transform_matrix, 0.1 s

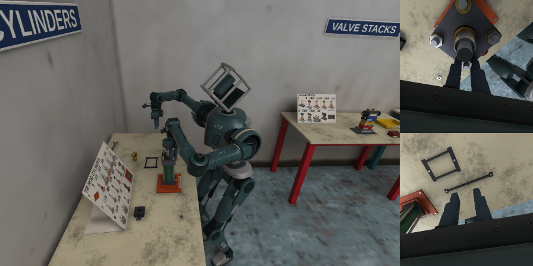R 332 -378 249, 1 -1 -100, -51 -86 0, 25. L 352 -22 226, 0 0 -100, -99 -13 0, 17. Base. Camera 746 962 967, -43 -76 -48, -88 47 5
right matrix: 0.859 -0.513 0.008 0.332 -0.513 -0.859 -0.007 -0.378 0.011 0.002 -1.000 0.249; gripper: 0.025
left matrix: 0.132 -0.991 -0.003 0.352 -0.991 -0.132 0.004 -0.022 -0.004 0.003 -1.000 0.226; gripper: 0.017
base: 0.000 0.000 0.000

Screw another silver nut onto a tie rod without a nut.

right matrix: 0.859 -0.513 0.008 0.333 -0.513 -0.859 -0.007 -0.378 0.010 0.002 -1.000 0.249
left matrix: 0.134 -0.991 -0.002 0.352 -0.991 -0.134 0.003 -0.022 -0.003 0.002 -1.000 0.226; gripper: 0.024
